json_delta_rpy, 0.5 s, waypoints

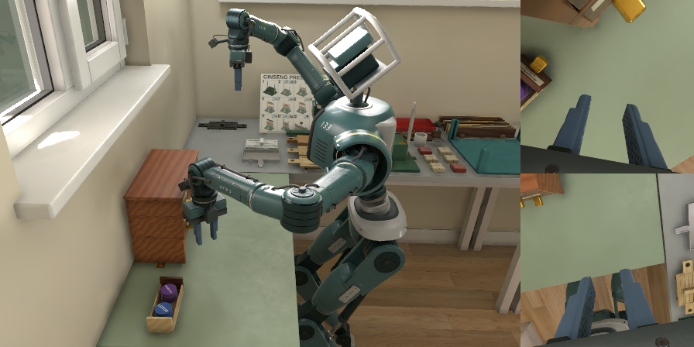R 398 -140 430, 1 0 -100, 0 -100 0, 27. L 459 300 128, 1 -2 -100, -82 -57 0, 34. Base. Camera 291 1267 851, 2 -88 -47, -100 -3 1

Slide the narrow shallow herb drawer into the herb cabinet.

{"right": {"position": {"x": 0.1, "y": 0.1, "z": 0.1}}, "left": {"position": {"x": 74.7, "y": 55.9, "z": -36.2}, "rotation": {"roll": 6.7, "pitch": 4.4, "yaw": -30.3}}}
